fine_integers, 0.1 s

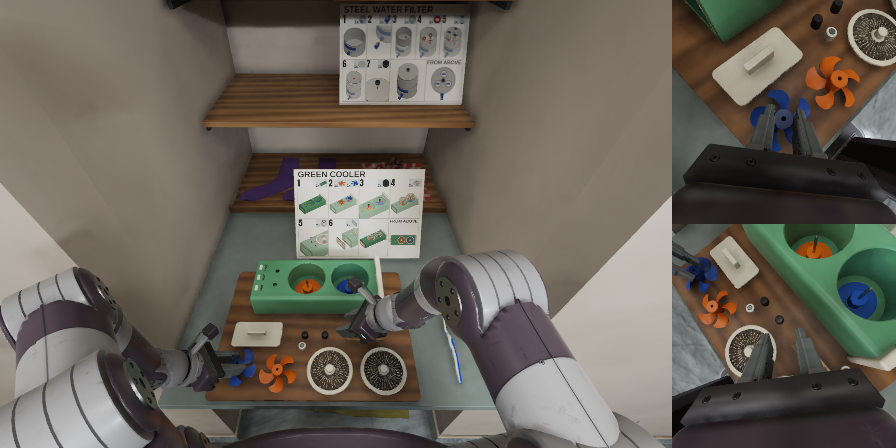R 398 -27 109, 29 50 -82, 87 -49 0, 34. L 333 251 39, 37 -48 -80, -79 -61 0, 27. Base. Camera 24 1 816, 72 0 -69, 0 -100 0
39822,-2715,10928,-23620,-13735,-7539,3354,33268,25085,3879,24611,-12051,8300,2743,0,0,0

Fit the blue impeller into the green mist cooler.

39811,-2719,10935,-23616,-13756,-7527,3354,33318,25024,3985,24633,-12027,8314,0,-8,1,2
